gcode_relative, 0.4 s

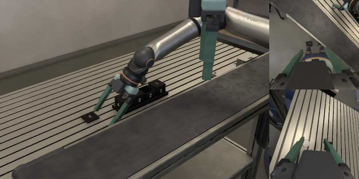R 622 -219 77, 54 24 -80, 72 -63 30, 71. L 347 -7 374, 0 0 -100, 0 -100 0, 80. Camera 415 558 638, 12 -86 -50, -99 -12 -2

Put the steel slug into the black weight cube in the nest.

T1 G91 G1 X-7.4 Y1.5 Z-11.3 A-3.1 B14.6 C-3.4 S60.5
